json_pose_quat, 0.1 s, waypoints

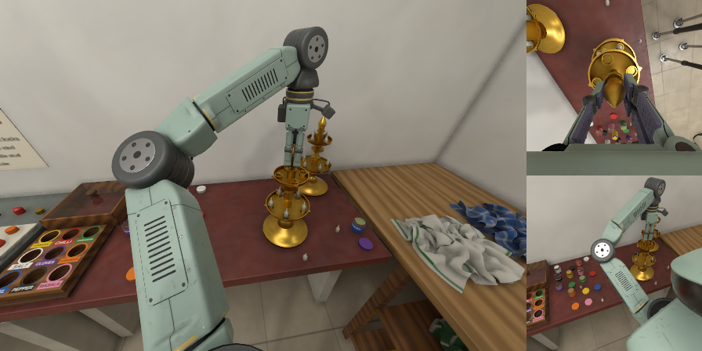R 616 -267 323, 0 0 -100, -86 52 0, 29. Base. Camera 238 -32 565, 76 -29 -58, -36 -93 0
{"arm": {"position": [0.616, -0.267, 0.323], "rotation": [0.000, 0.492, -0.871, 0.000], "gripper": 0.029}, "base": [0.000, 0.000, 0.000]}

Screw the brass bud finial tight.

{"arm": {"position": [0.614, -0.268, 0.323], "rotation": [0.000, 0.283, -0.959, 0.000], "gripper": 0.018}}
